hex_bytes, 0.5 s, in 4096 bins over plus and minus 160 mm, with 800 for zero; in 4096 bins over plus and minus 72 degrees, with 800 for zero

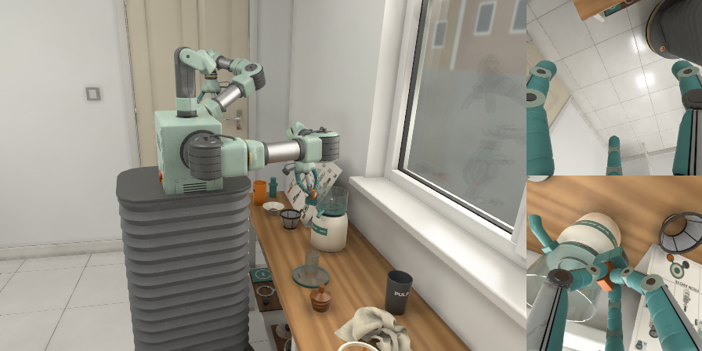R 195 525 1346, 24 97 -4, -2 5 100, 11, tips 0 -18 146, 2 1 144, -18 11 146. L -240 273 1728, 0 100 0, 34 0 -94, 142, tips 0 82 147, 71 -41 147, -71 -41 147. Base. Camera 740, 1 32 95, 100 -2 0

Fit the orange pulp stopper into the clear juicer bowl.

83480988B8077DA80BFFF800800800800800800800800800800800800800800800000800800800800800800800800800800800800
